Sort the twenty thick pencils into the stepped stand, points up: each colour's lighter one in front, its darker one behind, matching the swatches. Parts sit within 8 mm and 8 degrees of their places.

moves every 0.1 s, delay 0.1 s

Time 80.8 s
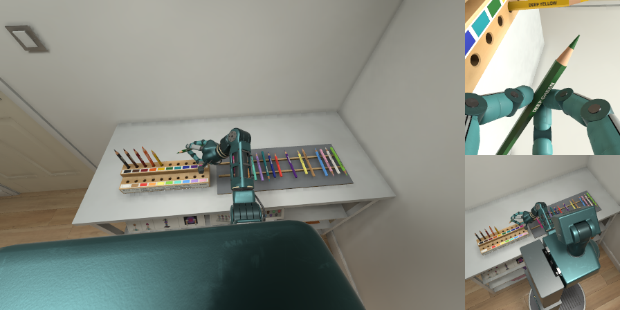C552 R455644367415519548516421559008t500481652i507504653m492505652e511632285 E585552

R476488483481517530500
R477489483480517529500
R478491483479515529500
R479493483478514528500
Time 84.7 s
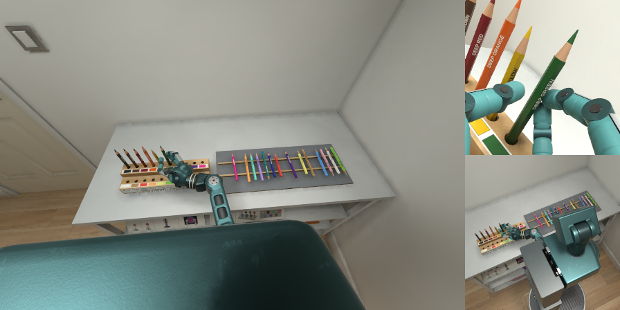C552 R434651362436498577577500564013t500473652i507504652m492504653e504644265 E585552

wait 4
R500499500
hold
hold
hold
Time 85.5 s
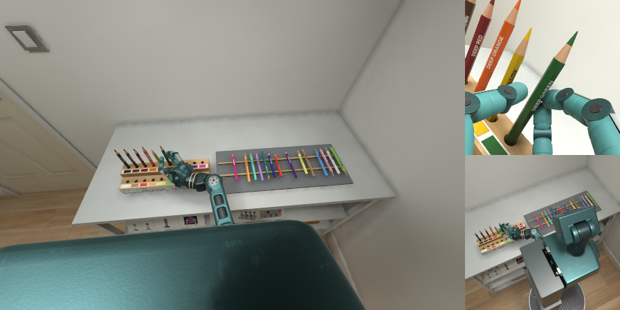C552 R434651362436498577577500564012t500474653i507504652m492504653e504644265 E585552

R506499494
R513498489501499499500
R520496488506498495500
R526494490511496489500
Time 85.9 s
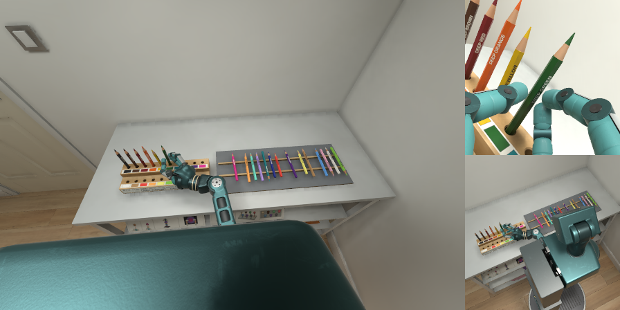C552 R439650358435497576576495565012t500474653i507504652m492504653e506646261 E585552

R528494501518492482500
R528496512523489475500
R529498518523488472500
R531500520521487470500
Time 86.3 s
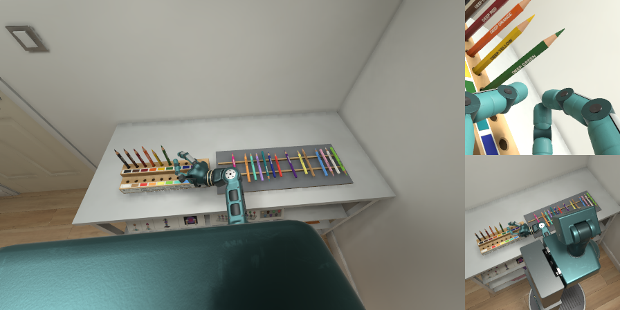C552 R450648360425498567561457567012t500474653i507504652m492504653e510645266 E585552

R532500519520487469500
R533499518519487469500
R536500518517486469500
R539502517516485468500
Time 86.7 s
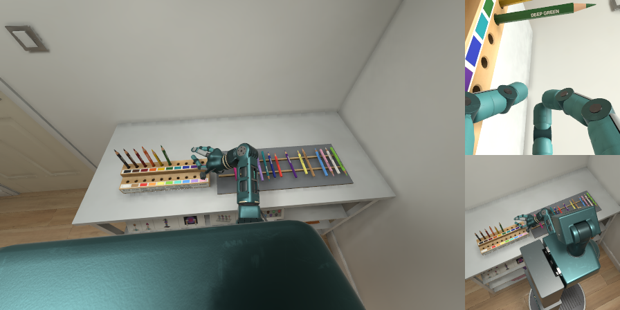C552 R464649368416517552518418555012t500474653i507504652m492504653e514637280 E585552

R543506513514485467500
R546509510512485466500
R551511506509484466500
R555512502507483466500
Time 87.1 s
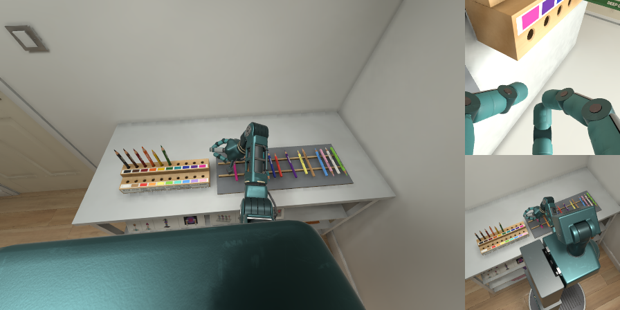C552 R488654372424553537457416532012t500474653i507504652m492504653e519625293 E585552

R560511497504482466500
R564509494501481467500
R566506491497480467500
R565505489494480468500
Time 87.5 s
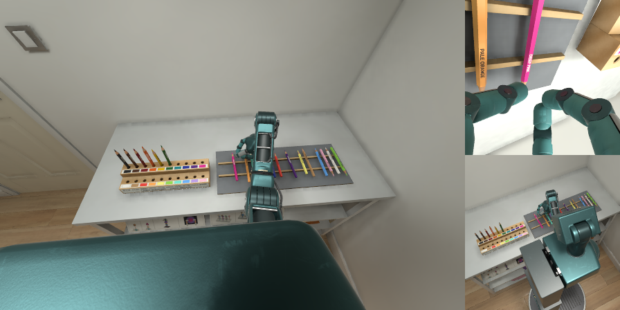C552 R517658369450585519415448511012t500474653i507504652m492504653e522619298 E585552

R560506489492481470500
R552508491492483473500
R533514494494489481500
R513518497497494490500
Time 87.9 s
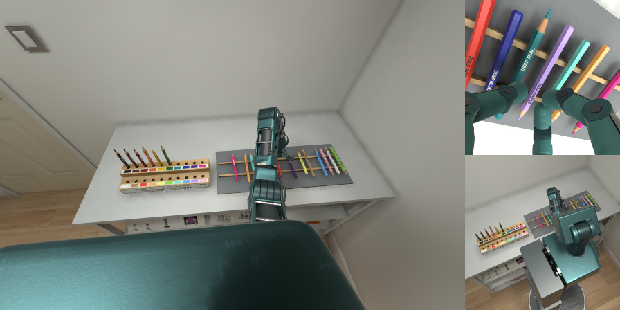C552 R540662365483599500402483493012t500474653i507504652m492504653e524616300 E585552

R502513499
R499505500
hold
hold
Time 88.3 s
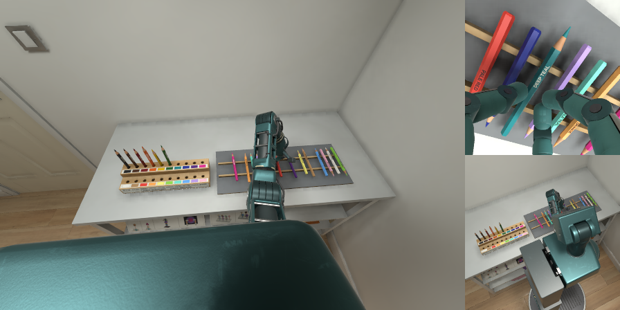C552 R541666365486599499401486491012t500474653i507504652m492504653e523617299 E585552

R498507501
R496514501
R496516500
R497514500
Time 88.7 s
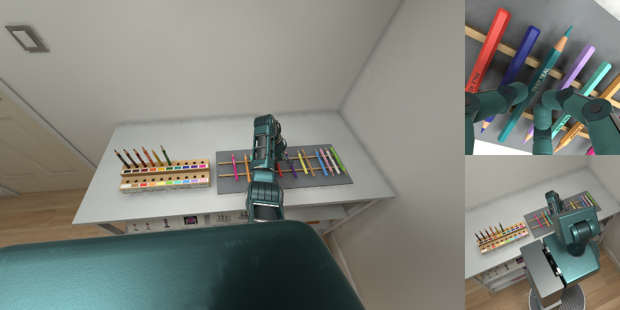C552 R539670365486599499401486491012t500474653i507504652m492504653e522617299 E585552

R498511500
R499508500
R499505500
R499503500
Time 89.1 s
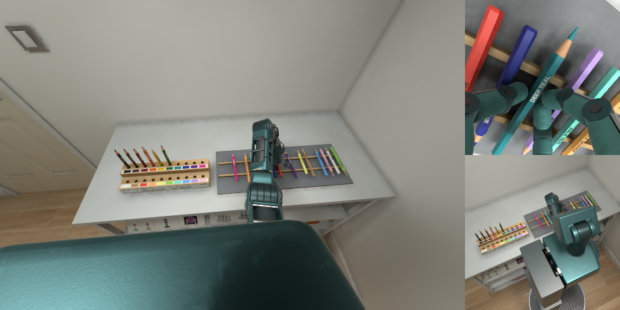C552 R539674365486599499401486491012t500474653i507504652m492504653e522618298 E585552

hold
hold
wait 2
Rt500506500
hold
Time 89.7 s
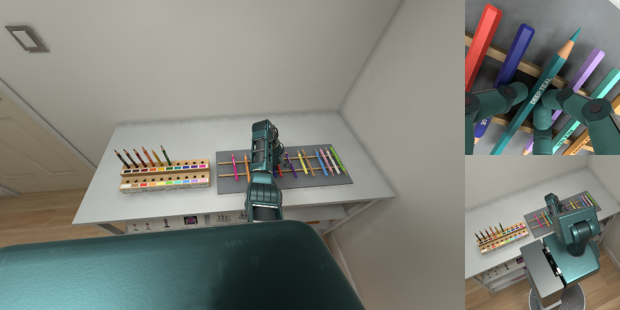C552 R539675365486599499401486491012t500475653i507504652m492504653e522618298 E585552

hold
Rt500504500
Rt500505499
Rt500505498i499500500
Rt500505497
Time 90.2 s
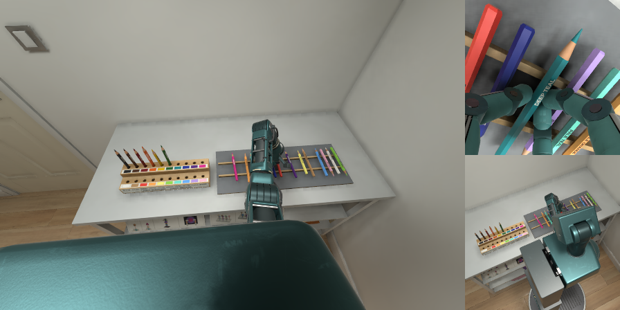C552 R539675365486599499401486491009t500480653i508504652m492505653e522618298 E585552

Rm502499499
Rt500505497i498499500m503498499
Rt500504497i497498499
hold
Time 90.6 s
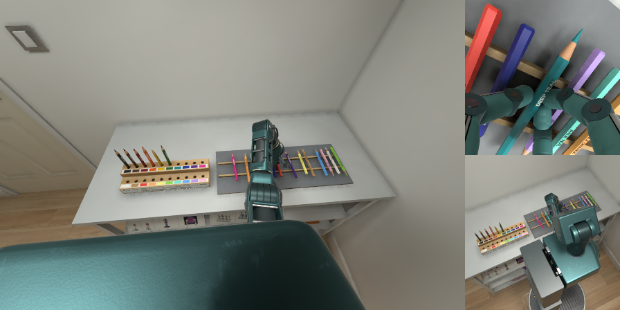C552 R539675365486599499401486491008t500481652i508504653m492504653e522618298 E585552

hold
R501491500
R501481500500501501500
R492476502502506508500
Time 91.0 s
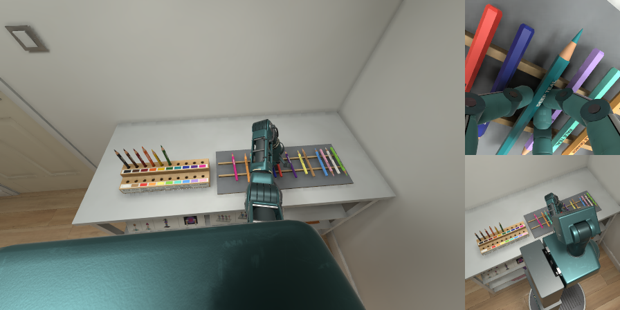C552 R539672365486599499401486491008t500481651i507504653m492504653e522618298 E585552

R480477504504511516500
R469482505505515524500
R460488505506519530500
R455492505505520533500
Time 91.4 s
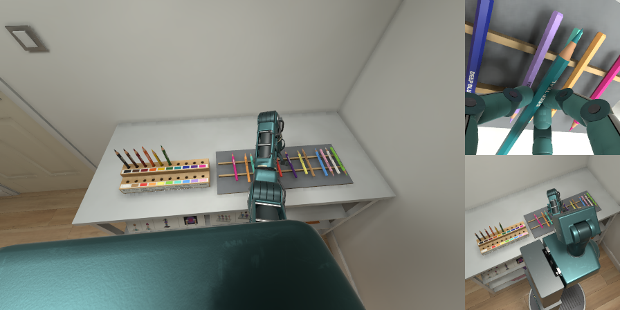C552 R530664367465593508407465504008t500481651i507504653m492504653e524617299 E585552

R454492504503520534500
R453491501500520534500
R453490499498520534500
R453488497495520534500
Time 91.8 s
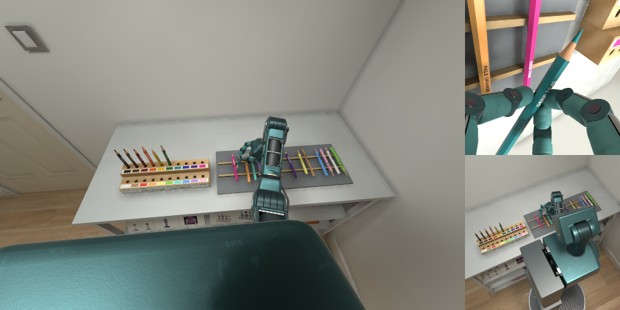C552 R506658369428562531445421529008t500481651i507504653m492504653e526625292 E585552

R453485495493520533500
R453481493490519533500
R452478491487517533500
R453475489485516533500
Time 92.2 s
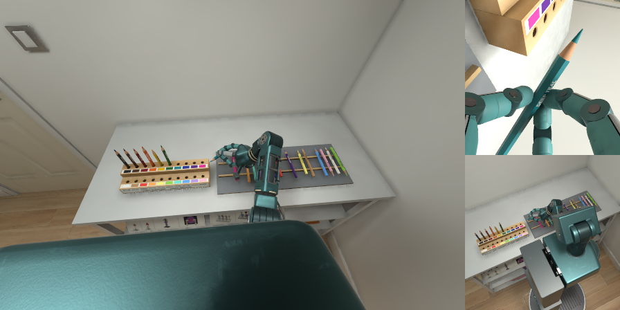C552 R485650367418528549499412548008t500481651i507504653m492504653e522634283 E585552

R455474488483515533500
R457475486482514533500
R458478485481512532500
R460486486478511531500
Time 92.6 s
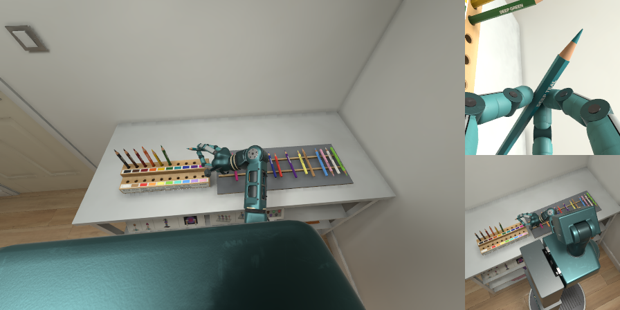C552 R466638362423504564549439563008t500481651i507504653m492504653e515642271 E585552

R462495487476510530500
R464505491476510527500
R467511497478509522500
R475509505486505513500
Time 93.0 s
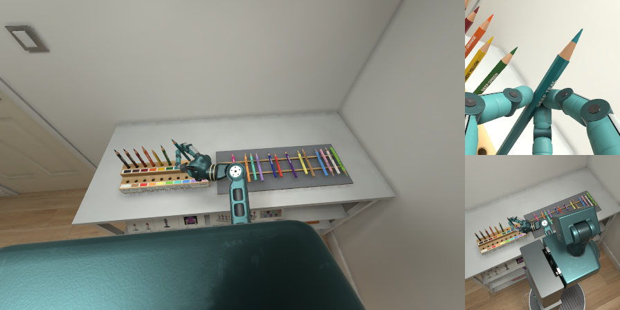C552 R450636358434499575575489566008t500481651i507504653m492504653e509647261 E585552

R483505512
R491501510
hold
R500500500
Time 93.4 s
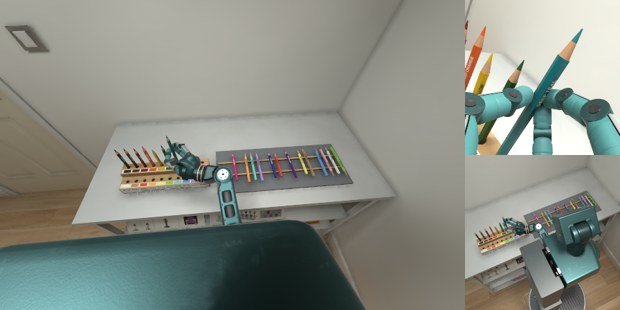C552 R443638362436500577577500564008t500481651i507504653m492504653e507645264 E585552

hold
R500501500
R500504501500500501500
R500507502
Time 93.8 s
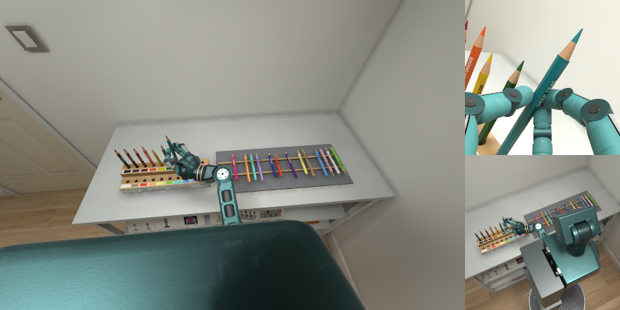C552 R443639362436500577577500564008t500481651i507504653m492504653e507645264 E585552

R500507501500500501500
R500507500
R500509500
R500511500
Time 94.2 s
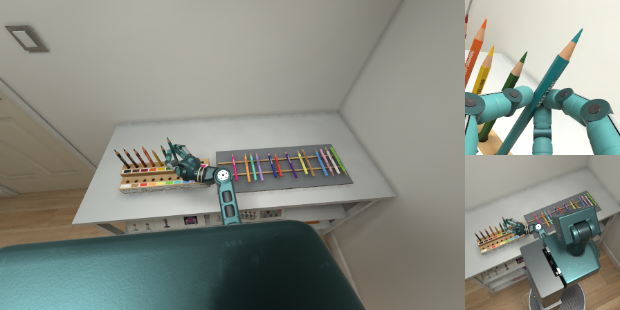C552 R443642362436499577577501564008t500481651i507504653m492504653e507645265 E585552

R500512500
R500514500
R500513500
R500510500
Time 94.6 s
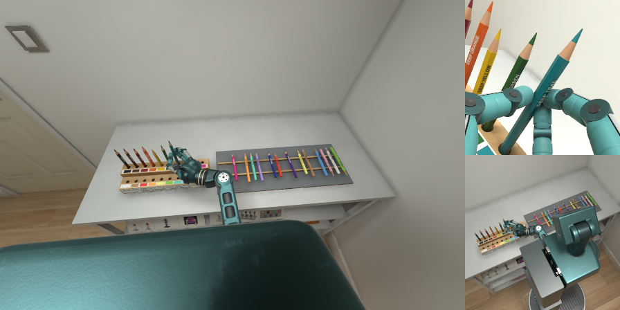C552 R443647362436499577577501564008t500481651i507504653m492504653e507645265 E585552

R500506500
hold
hold
Rt500493500i499500499m500500499
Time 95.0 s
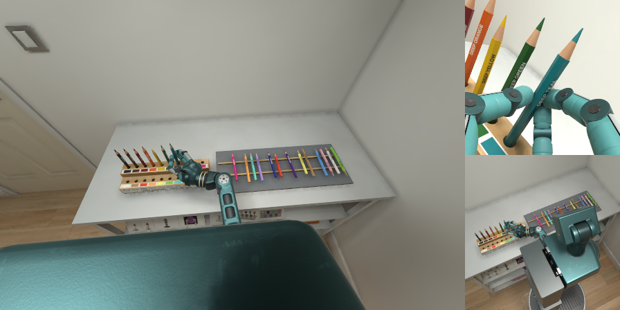C552 R443650362436499577577501564008t500481651i507504653m493504653e507645265 E585552

Rt500490500i499500498m501500498
Rt500488500
Rt500496500i500500499m501500499
Rt500502501i500500501m500500501
